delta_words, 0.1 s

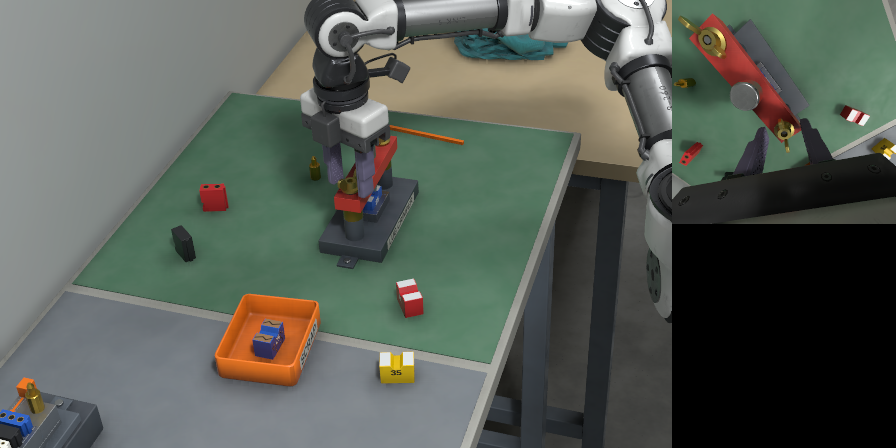R -47 819 1203, 0 100 0, 73 0 -69, 43. Base. Camera 932, -5 59 80, 100 8 0

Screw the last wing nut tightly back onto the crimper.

R right 20 up 3 away 3 ccw 1 B500500500
